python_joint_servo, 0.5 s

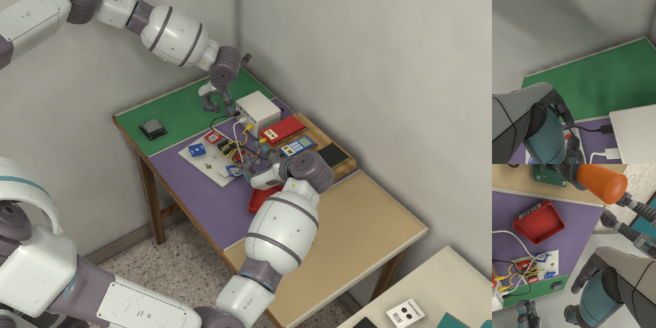R joints 46 28 -30 88 -82 89 -21, 678 -26 212, 21 98 -6, -65 10 -75, 12, tips 21 35 153, 23 81 155, 9 54 93. L joints 102 32 -123 74 -92 76 -24, 773 279 82, 15 -25 -96, 33 -90 29, 9, tips 24 -37 133, 26 -79 135, 9 -54 93. Torso joints 552. Base. Camera 87 -815 1234, 40 55 -74, 82 -58 1
right.servo_j([0.803, 0.485, -0.522, 1.530, -1.423, 1.548, -0.365])
right.gripper.move(0.012)
right.move_thumb(0.021, 0.035, 0.153)
right.move_index(0.023, 0.081, 0.155)
right.move_middle(0.009, 0.054, 0.093)
left.servo_j([1.774, 0.551, -2.152, 1.298, -1.608, 1.321, -0.419])
left.gripper.move(0.009)
left.move_thumb(0.024, -0.037, 0.133)
left.move_index(0.026, -0.079, 0.135)
left.move_middle(0.009, -0.054, 0.093)
torso.move(0.552)
base.move(0.000, 0.000, 0.000)

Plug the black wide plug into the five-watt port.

right.servo_j([0.804, 0.485, -0.522, 1.531, -1.424, 1.548, -0.364])
right.move_index(0.023, 0.082, 0.155)
left.servo_j([1.797, 0.484, -2.159, 1.413, -1.458, 1.525, 0.018])
left.move_index(0.026, -0.080, 0.135)
